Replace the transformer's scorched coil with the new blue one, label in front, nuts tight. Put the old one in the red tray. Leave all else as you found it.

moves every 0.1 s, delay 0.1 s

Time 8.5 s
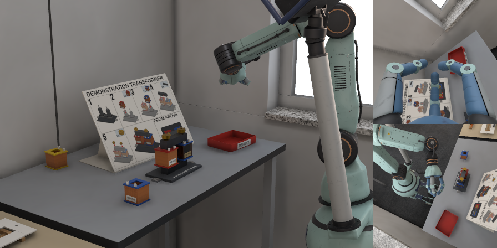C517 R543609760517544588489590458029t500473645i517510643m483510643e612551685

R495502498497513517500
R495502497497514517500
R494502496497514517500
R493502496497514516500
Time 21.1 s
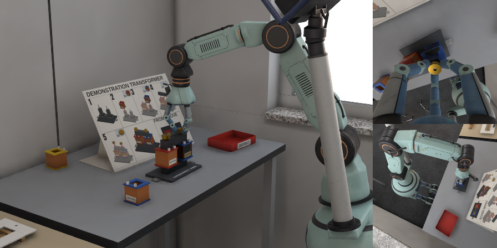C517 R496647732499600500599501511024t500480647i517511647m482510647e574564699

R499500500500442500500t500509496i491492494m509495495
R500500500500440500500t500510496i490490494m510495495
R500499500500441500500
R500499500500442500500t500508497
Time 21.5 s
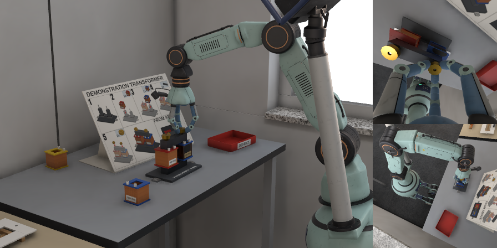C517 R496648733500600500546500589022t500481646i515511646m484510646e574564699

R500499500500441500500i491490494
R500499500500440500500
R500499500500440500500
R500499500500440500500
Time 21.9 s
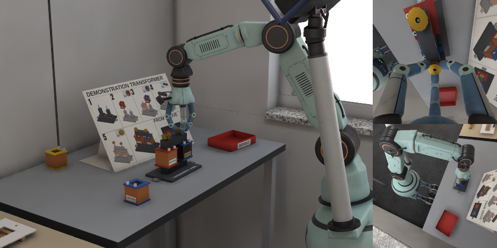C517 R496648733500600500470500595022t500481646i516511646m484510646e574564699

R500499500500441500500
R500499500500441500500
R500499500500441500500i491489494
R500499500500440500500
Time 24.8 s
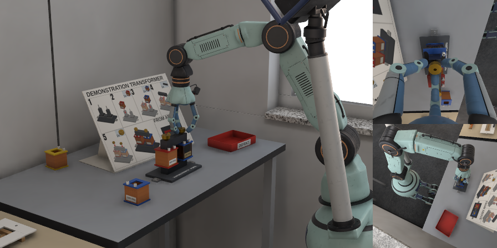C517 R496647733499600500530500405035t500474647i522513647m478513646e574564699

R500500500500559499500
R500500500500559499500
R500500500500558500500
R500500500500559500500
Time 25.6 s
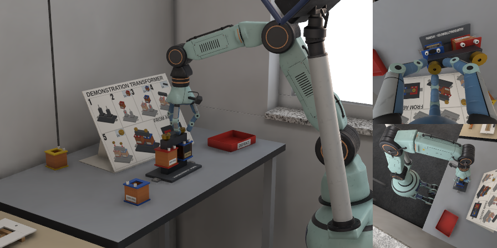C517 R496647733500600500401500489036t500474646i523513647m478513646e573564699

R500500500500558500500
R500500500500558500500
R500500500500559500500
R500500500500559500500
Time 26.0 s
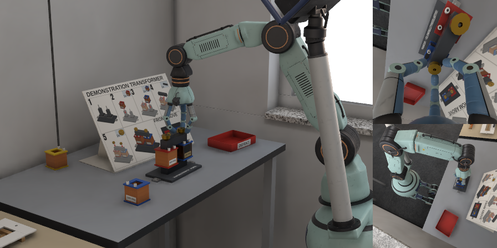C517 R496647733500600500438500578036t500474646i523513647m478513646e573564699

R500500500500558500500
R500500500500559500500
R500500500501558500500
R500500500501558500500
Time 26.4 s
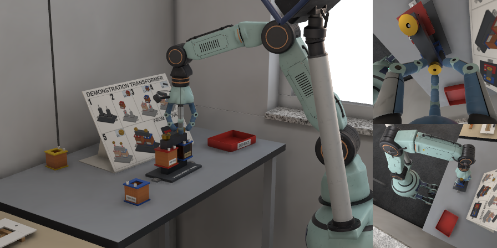C517 R496647733500600499510501599036t500474646i523513647m478513646e573564699

R500500500500558500500
R500500500500558500500
R500500500500559500500
R500500500500557500500
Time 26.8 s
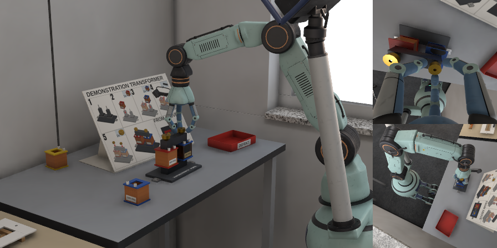C517 R496647733500600500584500555036t500474646i523513647m478513646e573564699

R501500500500548500500
R500500500500535500500
R500500500501519500500
R500500500501506500500
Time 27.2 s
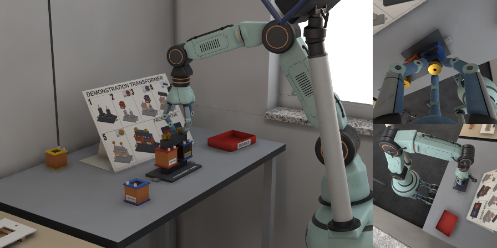C517 R496647733499600500599500484036t500474646i523513647m478513646e574564699

R500500500500501500500
hold
Rt500505500i495497499m503498500
hold
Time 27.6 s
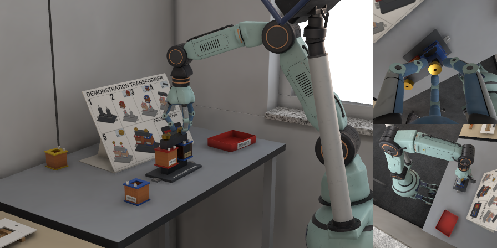C517 R496647733499600500598500481036t500474646i523513647m478513646e574564699

Rt500505500i495497500m503498501
R500500500500499500500t500505500i496498500m503498500
R500500500500497500500t500505500i496498500m504498500
R500500500500486500500t500499500i495497500m504498500
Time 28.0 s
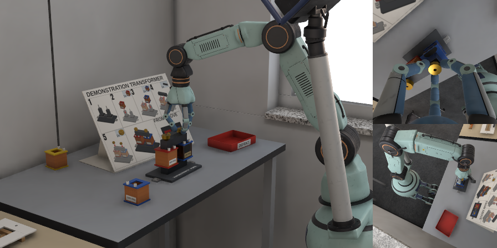C517 R496647733499600500598500482026t500480647i518510647m481511647e574564699

R500500499500473500500t500502499i498499499m501499499
R500500500500458500500t500505497i495496497m505498497
R500500500500446500500t500509496i491494494m510496495
R500500500500443500500t500509496i489492494m512495495
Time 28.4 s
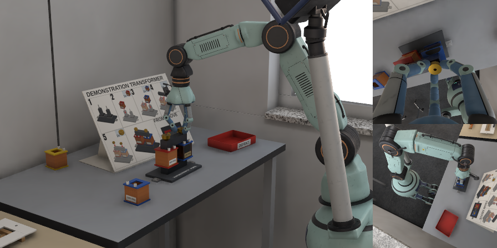C517 R496647733500600500598500522024t500481646i516511647m482509646e574564699

R500499500500441500500
R500499500500440500500
R500499500500441500500
R500499500500441500500i491492495
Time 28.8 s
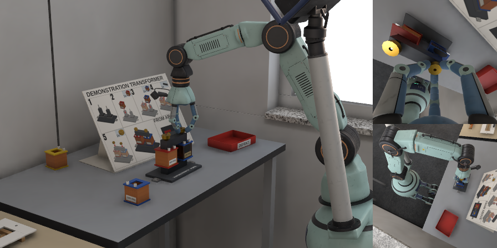C517 R496647732500600500546500589022t500482646i515511646m482509646e574564699

R500500500500441500500
R500500500500441500500
R500499500499440500500
R499499500499441500500
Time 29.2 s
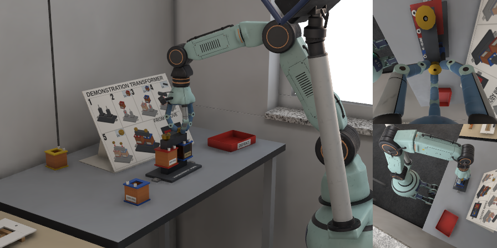C517 R496647733499600500459499591022t500482646i516511646m483509646e574564699

R499500500500441500500
R500499500500441500500
R500499500500441500500
R500500500500440500500
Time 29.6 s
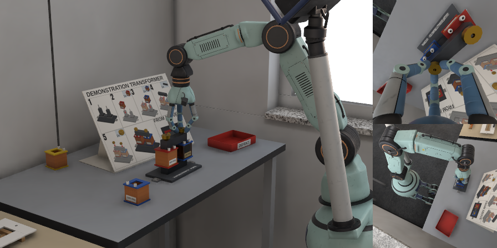C517 R496647733500600500403500526022t500481646i516511646m483509646e574564699

R500499499500440500500
R500499500500442500500
R500500500500441500500
R500500500500441500500
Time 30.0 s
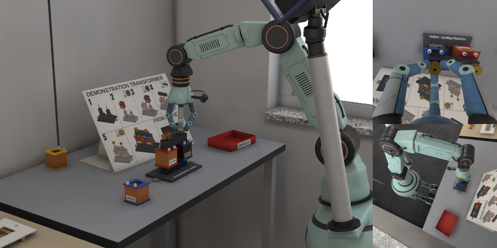C517 R496647733500600500420499440022t500481646i516510646m483509646e574564699

R500499500500441500500
R500499500500442500500
R500500500500442500500
R500500500500440500500
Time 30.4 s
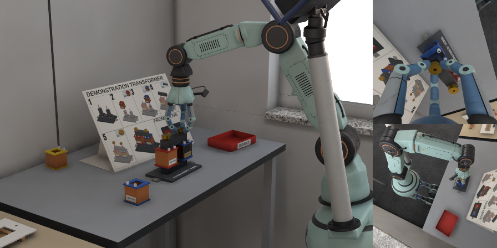C517 R496647733500600500496500400022t500482646i516511646m483509646e573564699

R500499500500442500500
R500499500500453501500
R500500500500465501500
R500500500500481500500
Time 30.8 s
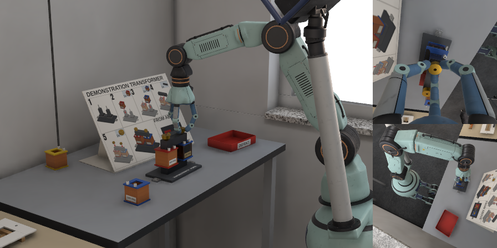C517 R496647733500600500571500429022t500482646i516511646m483509646e574564699

hold
R500500500500499500500
hold
hold
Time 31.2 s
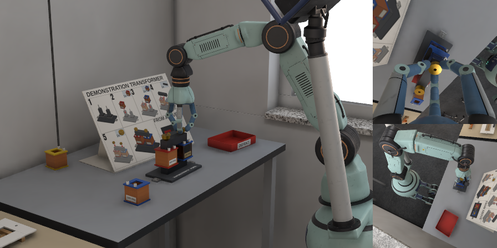C517 R496647732499600500582500443022t500482646i516511646m483509646e574564699

R500499500500502500500t500507497i493494496m508497496
R500499500500506500500t500502499i497498499m503499499
R500500500500517500500t500499500i501501500m499500500
R500500500500530500500t500497500i502502500m497501500
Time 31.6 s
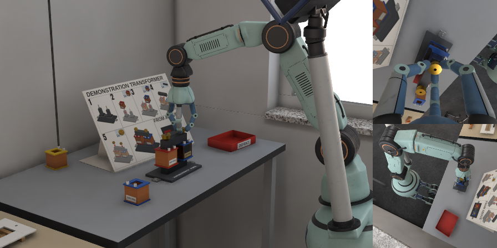C517 R496647732499600500577500437023t500481646i517511647m483510646e574564699

R500500500500543500500t500495500i504503500m495502500
R500500500500553500500t500494500i505503500m495503500
R500500500500557500500i504501500
R500500500500558500500m499502500
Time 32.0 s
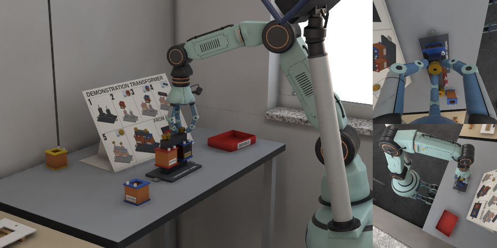C517 R496647733499600500519500402034t500475646i521513647m478512646e574564699

R500500500500558500500
R500500500500559500500
R500500500500559500500
R500500500499558500500
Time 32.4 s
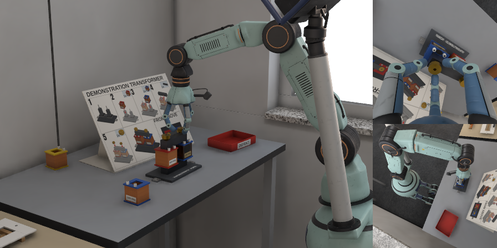C517 R496647733499600500436500423036t500474646i523513647m478513646e574564699

R500500500499558500500
R500500500500559500500
R500500500500558500500
R500500500500558500500
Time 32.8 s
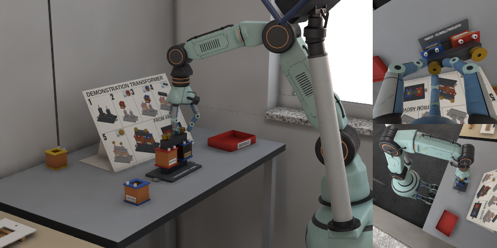C517 R496647732499600500400499501036t500474646i523513647m478513646e574564699

R500500500500559500500
R500500500500558500500
R500500500500558500500
R500500500500559500500
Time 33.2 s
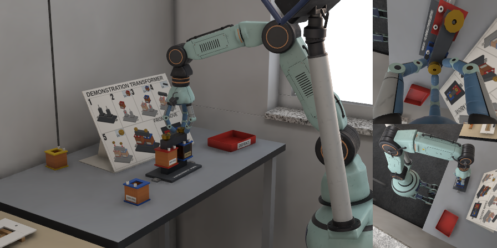C517 R496647733500600500438500578036t500474646i523513647m478513646e574564699

R500500500500558500500
R500500500500559500500
R500500500500558500500
R500500500500558501500
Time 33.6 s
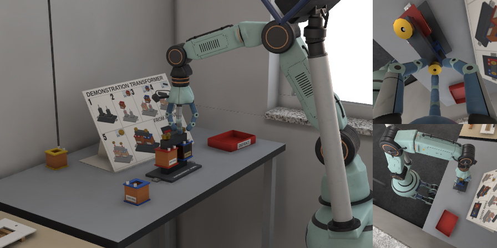C517 R496647733500600500521500598036t500474646i523513647m478513646e573564699

R500500500500559501500
R501500500500558500500
R500500500500559499500
R500500500500557500500
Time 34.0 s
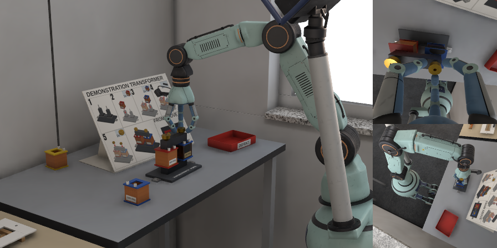C517 R496647733499600500589501545036t500474646i523513647m478513646e574564699

R500500500500547500500
R500500500500535500500
R500500500500519500500
hold
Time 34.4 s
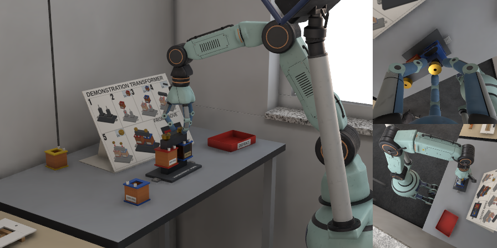C517 R496647733499600500599501483036t500474646i523513647m478513646e574564699

hold
hold
Rt500504500i495497500m503498500
hold
Rt500504500m503498500
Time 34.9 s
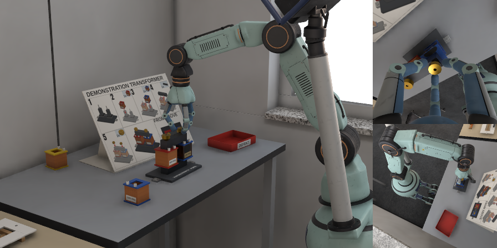C517 R496647732499600500598501481033t500476646i521512647m479513646e574564699

R500500500500497500500t500504500i495497499m504498500
R500500500500486500500t500504501i495497500
R500500500500473500500t500504500i499500500m504498500
R500500500500458500500t500501500i499499500m500499500
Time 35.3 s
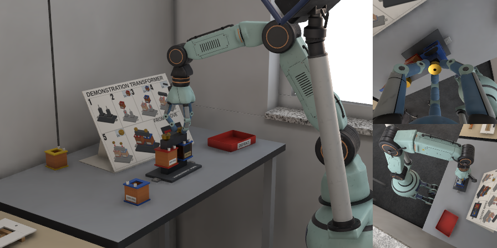C517 R496647733499600500600501496025t500480647i517510647m482511647e574564699

R500500500500447500500t500503498i495496497m505498498
R500500500500442500500t500506497i490492495m509496496
R500500500500441500500t500509496i488490493m511495495
R500500499500441500500
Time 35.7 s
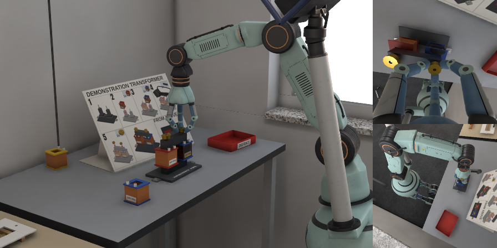C517 R496647733500600500573500568023t500480646i516511647m484510646e574564699

R500499499500440500500
R500499500500440500500
R500499500500440500500
R500499500500441500500
